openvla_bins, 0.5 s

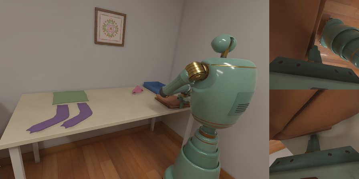R 578 129 1565, -11 94 31, -31 -33 89, 0. L 463 180 1363, -11 94 32, 47 33 -82, 0. Base. Camera 564, 11 -94 -31

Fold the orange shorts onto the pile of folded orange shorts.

115 127 129 128 128 128 0 113 125 131 128 128 128 0 128 128 128
